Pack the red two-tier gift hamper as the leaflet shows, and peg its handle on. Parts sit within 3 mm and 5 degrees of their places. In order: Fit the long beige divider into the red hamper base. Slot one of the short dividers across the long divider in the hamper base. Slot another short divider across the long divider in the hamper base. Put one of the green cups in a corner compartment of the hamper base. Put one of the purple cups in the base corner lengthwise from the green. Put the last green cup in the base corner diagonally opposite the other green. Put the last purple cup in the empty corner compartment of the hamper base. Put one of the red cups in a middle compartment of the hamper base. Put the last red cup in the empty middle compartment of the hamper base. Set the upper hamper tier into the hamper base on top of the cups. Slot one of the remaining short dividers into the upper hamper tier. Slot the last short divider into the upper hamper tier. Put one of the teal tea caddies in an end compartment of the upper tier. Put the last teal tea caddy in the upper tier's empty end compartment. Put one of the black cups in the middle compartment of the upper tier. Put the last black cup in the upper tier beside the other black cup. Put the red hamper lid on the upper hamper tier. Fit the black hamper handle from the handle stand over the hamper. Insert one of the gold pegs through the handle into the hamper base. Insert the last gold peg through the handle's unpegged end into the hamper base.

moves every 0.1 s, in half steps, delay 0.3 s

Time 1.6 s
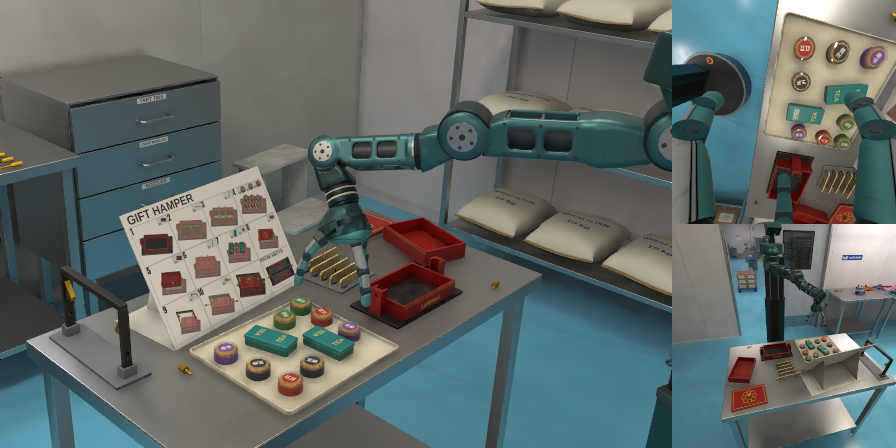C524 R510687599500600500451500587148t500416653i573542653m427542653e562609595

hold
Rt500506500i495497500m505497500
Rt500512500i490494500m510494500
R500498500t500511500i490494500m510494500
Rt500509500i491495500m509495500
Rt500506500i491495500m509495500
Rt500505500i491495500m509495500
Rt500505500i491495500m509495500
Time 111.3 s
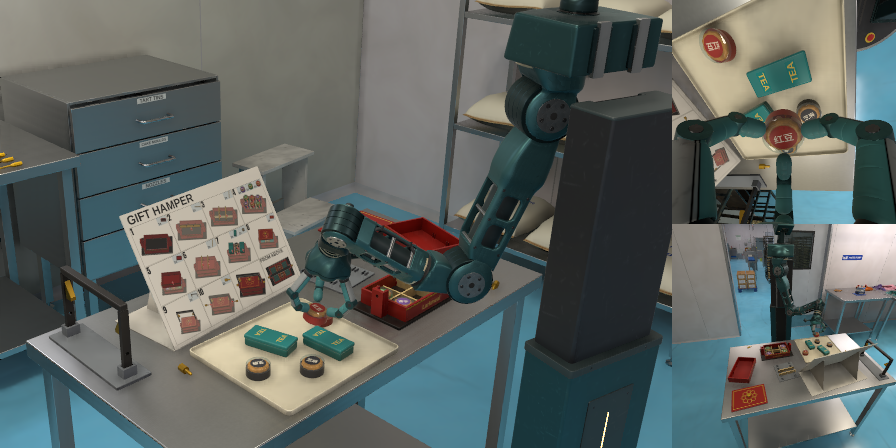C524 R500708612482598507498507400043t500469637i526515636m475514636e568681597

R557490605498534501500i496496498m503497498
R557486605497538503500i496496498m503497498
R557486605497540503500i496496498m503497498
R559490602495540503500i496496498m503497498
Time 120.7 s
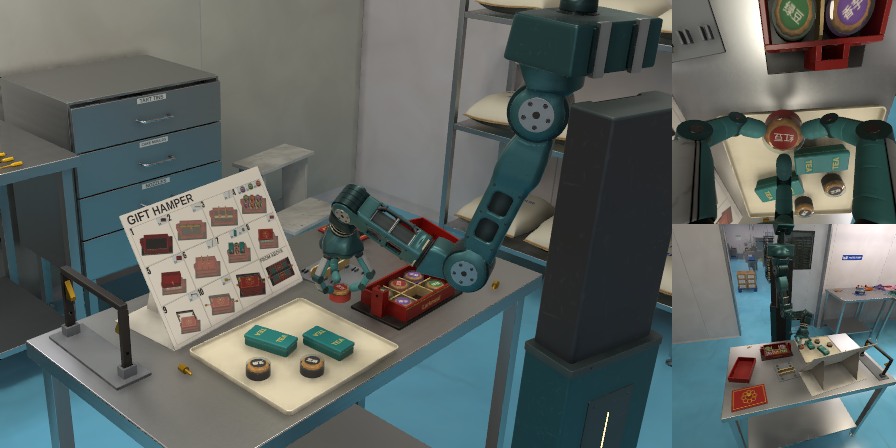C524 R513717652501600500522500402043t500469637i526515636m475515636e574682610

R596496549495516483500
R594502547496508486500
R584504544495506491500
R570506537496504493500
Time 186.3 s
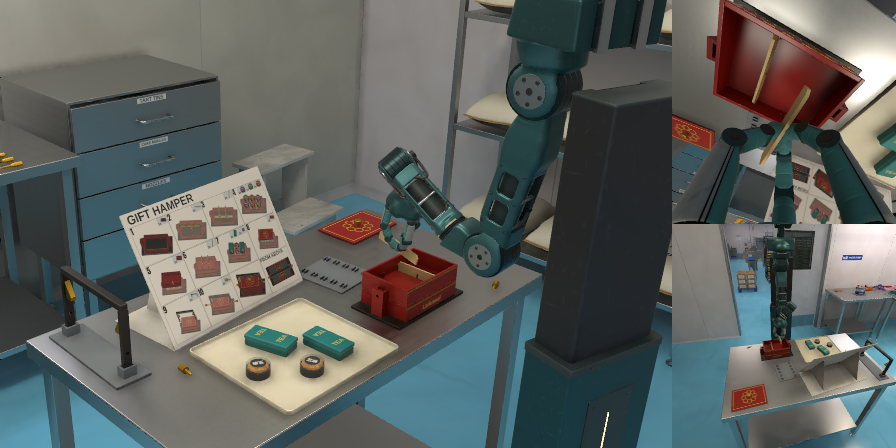C524 R544702674490598518430506429000t500489652i505503651m494503652e583674612

R503526495492486494500t501528481i472479471m519482484
R501522498t501528481i472479471m518482484
R501514498t501528481i472479471m518482484
Rt501528481i472479471m518482484
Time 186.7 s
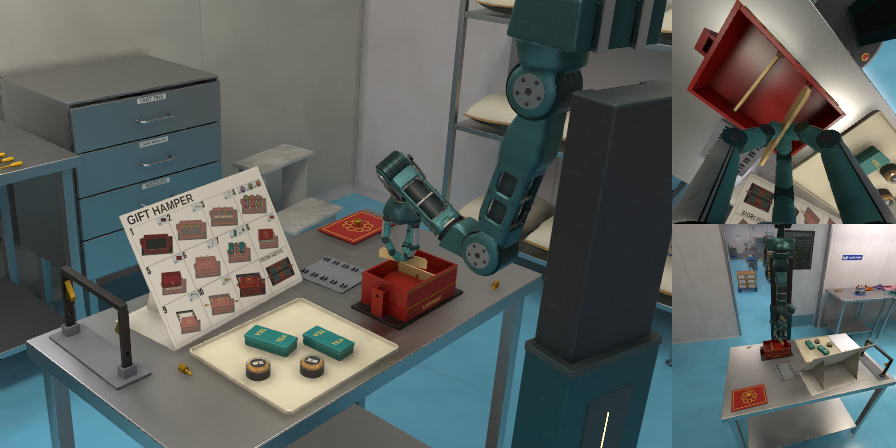C524 R547707671502600503452503412000t500489652i505503651m494503652e582674613

R500500500500500500500t501528481i472479471m518482484
Rt501528481i472479471m518482484
Rt501528481i472479471m518482484
Rt501528481i472479471m518482485
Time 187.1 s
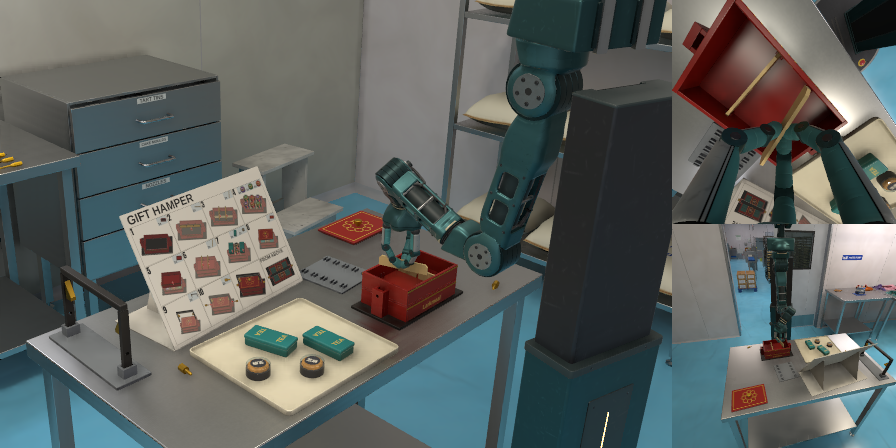C524 R547711671502600501454502411000t500489652i505503651m494503652e583674612

Rt502528481i472479471m517482485
Rt502528481i472479471m517482485
Rt502528481i472479471m517482485
Rt502528481i472479470m517482485
Rt502528481i472479470m517482485
R500504500500502500500t502528481i472479470m517482485
R500510500501504502500t502528481i472479470m517482485
R500514500499504502500t502528481i472479470m517482485
R500512500t502528481i472479470m517482485
R501508502500512500500t502528481i472478470m516482485
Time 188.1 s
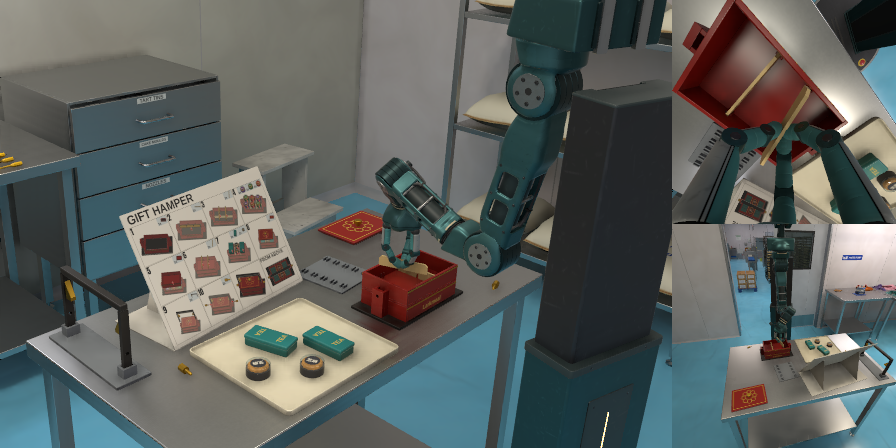C524 R547711671502600501453502412000t500489652i505503650m494503652e583674612

R501506502502526499500t502528481i472478470m516482485
R500506500500532500500t502528481i472478470m516482486
R498506501500534500500t502529481i472478470m516482486
R501510502500522500500t502529481i472478470m516482486
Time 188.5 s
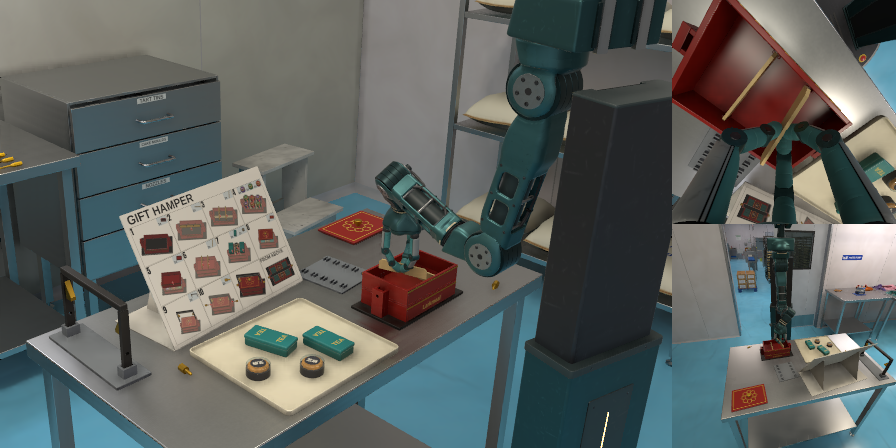C524 R547714671501600501449501414000t500489652i505503650m494503652e583674612

R500512500500508500500t502529481i472478470m516482486
R499512498t502528481i472478470m516482486
R500510500t502529481i472478470m516482486
R500506500t502529481i472478470m515482486
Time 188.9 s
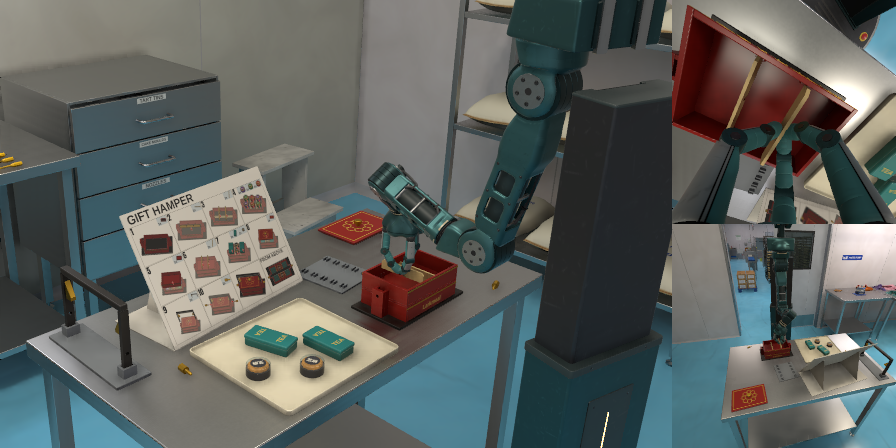C524 R547715671501600501431502428000t500489652i505503650m494503652e581674614

Rt502529481i472478470m515482487
Rt502529481i472478470m515482487
Rt502529481i472478470m515482487
Rt502529481i472478470m515482487
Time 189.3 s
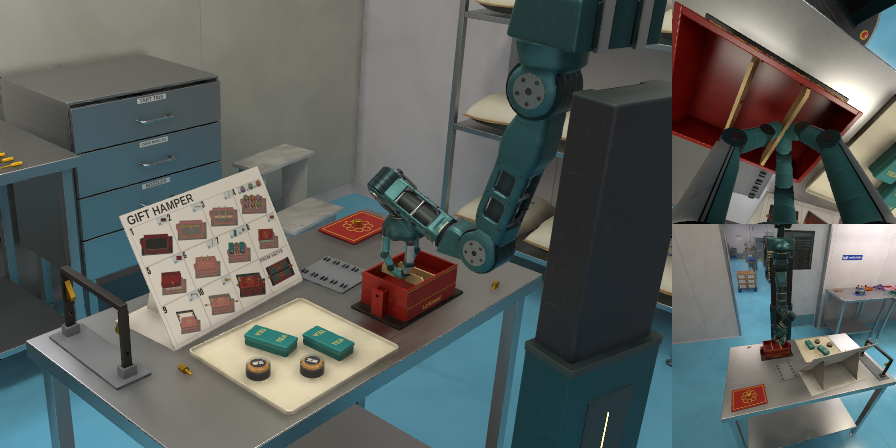C524 R547717671501600501431502428000t500489652i505503650m494503652e581674614

Rt502529481i472478470m515482487
Rt502529481i472478470m515482487
Rt502529481i472478470m515482487
Rt502529481i472478470m515482487
R502502499501500502500t502529481i472478469m514482487
R504504501501502504500t502529481i472478469m514482487
R504506501t502529481i472478469m514482487
Rt502529481i472478469m514482487
R500504500t502529481i472478469m514482487
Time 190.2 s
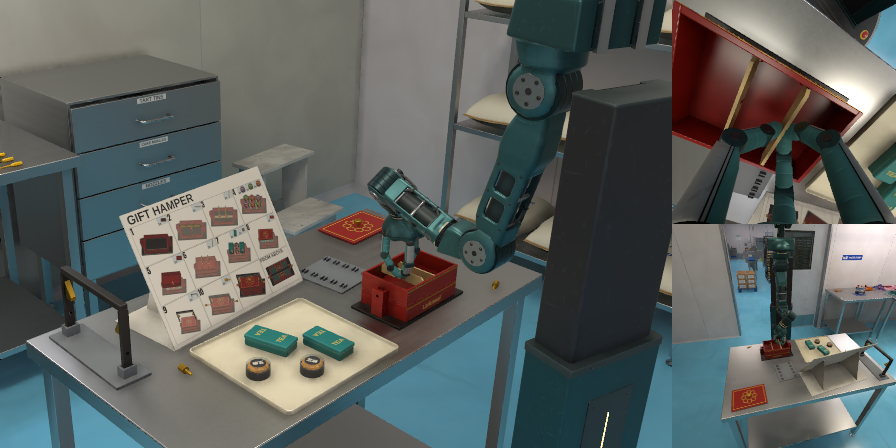C524 R547718671501600501431501428000t500489652i505503650m494504652e581674614

R498502499t502529481i472477469m514482487
Rt502529481i472477469m514482487
R497502497t502529481i472477469m514482487
Rt502529481i472477469m514482487
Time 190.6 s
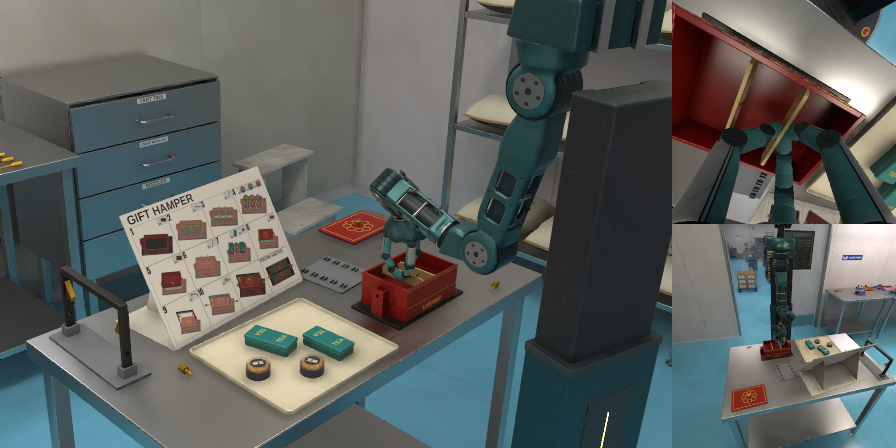C524 R547718671500600501430501429000t500489652i505503650m494504652e582674613

Rt502529481i472477469m514482487
Rt502529481i472477469m514482487
R500502500t502529481i472477469m514482487
R500504500t502529481i472477469m514482487
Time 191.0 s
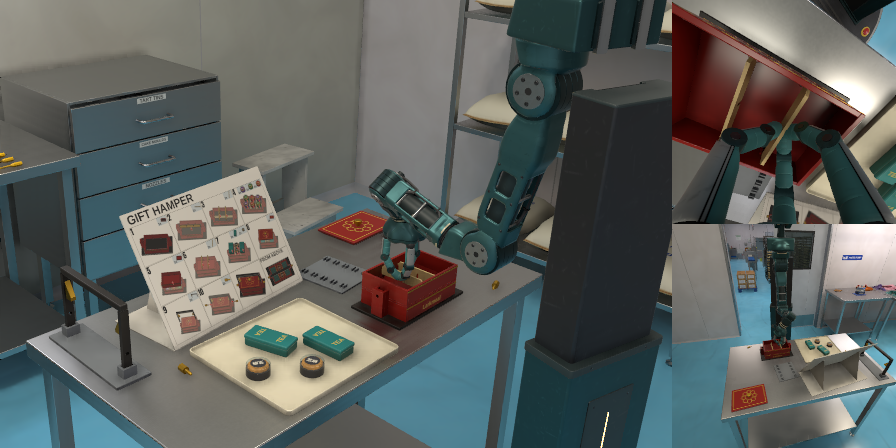C524 R547719671500600501430501429000t500489652i505503650m494504652e582674613

R500504500t502529481i472477469m514482487
R501504502t502529481i472477469m514482488
Rt502529481i472477469m514483488
R500500500t502529481i472477469m514482488
Rt502529481i472477469m514482487
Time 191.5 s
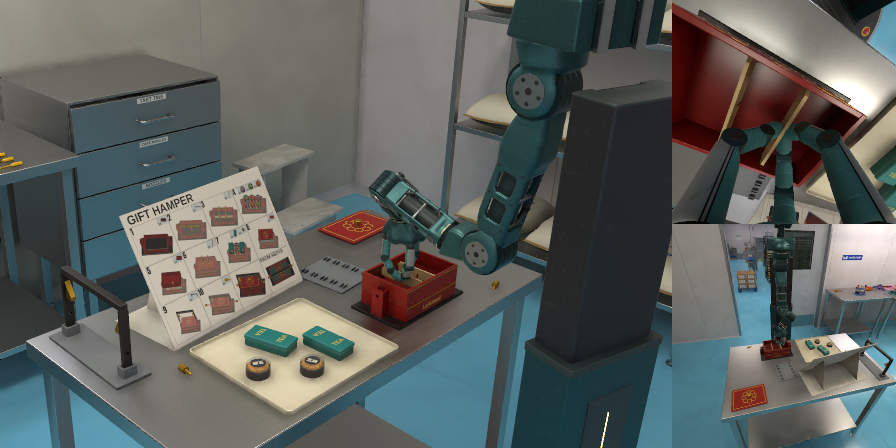C524 R547719671500600501430501429000t500489652i505503650m494504652e582674613

Rt502529481i472477469m514482487
Rt502529481i472477469m514482488
Rt502529481i472477469m514482488
Rt502529481i472477469m514483488
Rt501528481i472477469m514482488
R502504499501500502500t501528481i472477469m514482488
R502508499t501528481i472477469m514482488
R501510498502500501500t501529481i472477469m514482488
R499510498t501528481i472477469m514482488
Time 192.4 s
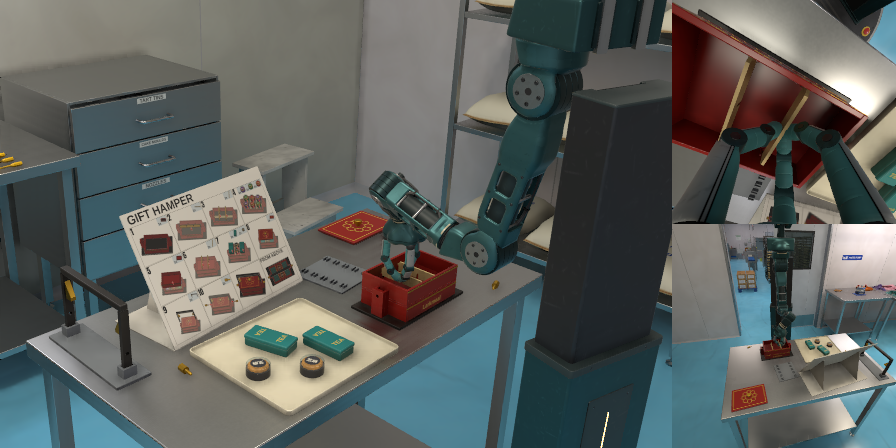C524 R547720671500600501430501429000t500489652i505503650m494504652e582674613

R500506500t501528481i472477469m514482488
Rt501525484i475479473m513486489
R500500500t500511494i489490491m505493496
Rt500499500i501500500m499500500
